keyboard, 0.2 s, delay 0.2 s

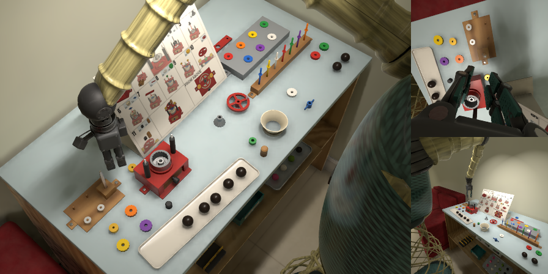R -243 1090 683, 1 100 -1, -34 1 94, 34. Base. Camera 2062, 0 83 56, 100 0 0

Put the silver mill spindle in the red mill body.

> a4 f7 s2 x1
